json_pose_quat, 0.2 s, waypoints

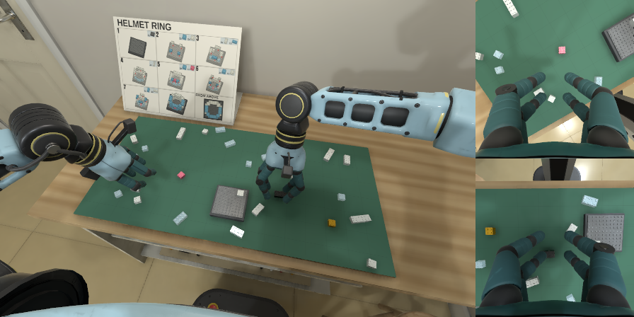R 386 -37 884, -36 2 -93, 1 100 1, 28, tips 19 -22 131, 19 22 131, -19 23 133, -19 -22 131. L 366 296 909, 32 -20 -93, -53 -85 0, 27, tips 19 22 131, 19 -21 131, -19 -21 131, -19 21 131. Base. Head 10 53. Camera 125 15 1353, 59 10 -80, 17 -98 0
{"right": {"position": [0.386, -0.037, 0.884], "rotation": [0.185, -0.006, -0.983, -0.007], "gripper": 0.028, "thumb": [0.019, -0.022, 0.131], "index": [0.019, 0.022, 0.131], "middle": [-0.019, 0.023, 0.133], "ring": [-0.019, -0.022, 0.131]}, "left": {"position": [0.366, 0.296, 0.909], "rotation": [0.055, 0.944, -0.269, 0.183], "gripper": 0.027, "thumb": [0.019, 0.022, 0.131], "index": [0.019, -0.021, 0.131], "middle": [-0.019, -0.021, 0.131], "ring": [-0.019, 0.021, 0.131]}, "base": [0.000, 0.000, 0.000], "head": [0.175, 0.932]}

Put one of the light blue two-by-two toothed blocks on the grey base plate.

{"right": {"position": [0.400, -0.108, 0.884], "rotation": [0.189, -0.005, -0.982, -0.003], "gripper": 0.027, "middle": [-0.019, 0.022, 0.132]}, "left": {"position": [0.367, 0.296, 0.909], "rotation": [0.054, 0.944, -0.269, 0.183], "index": [0.019, -0.022, 0.131], "middle": [-0.019, -0.022, 0.131], "ring": [-0.019, 0.022, 0.131]}, "head": [0.177, 0.932]}
